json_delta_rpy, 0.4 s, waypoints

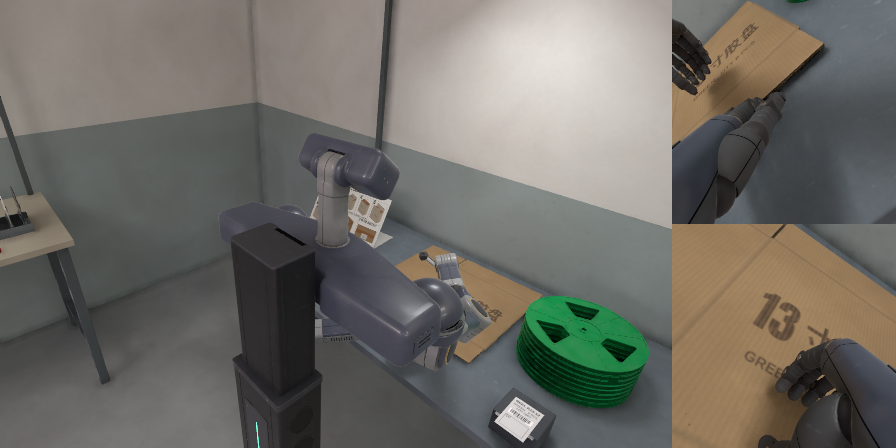R 655 75 58, -14 14 -98, 99 -2 -14, 42, tips 15 18 124, 21 75 125, 4 76 125, -12 76 122, -28 78 110. L 380 5 7, 7 -1 -100, -99 12 -7, 29, tips 56 -104 74, 27 -144 97, 4 -153 102, -18 -145 97, -40 -123 85. Base. Camera -466 -520 996, 62 63 -46, 72 -69 2

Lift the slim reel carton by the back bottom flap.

{"right": {"position": {"x": 0.7, "y": -0.9, "z": -1.7}, "thumb": {"thumb_x": 0.1, "thumb_y": -0.3, "thumb_z": 0.0}, "index": {"index_x": 0.0, "index_y": 0.0, "index_z": 0.1}, "middle": {"middle_x": 0.0, "middle_y": 0.2, "middle_z": 0.0}, "ring": {"ring_x": -0.1, "ring_y": 0.6, "ring_z": 0.0}, "little": {"little_x": 0.0, "little_y": 0.0, "little_z": 0.1}}, "left": {"position": {"x": 1.0, "y": -0.3, "z": -0.5}, "thumb": {"thumb_x": 0.0, "thumb_y": -0.1, "thumb_z": -0.1}, "index": {"index_x": 0.2, "index_y": 0.4, "index_z": 0.1}, "ring": {"ring_x": -0.5, "ring_y": 0.8, "ring_z": 0.5}}, "base": {"forward": 0.0, "left": 0.1, "turn_left": 0.0}}
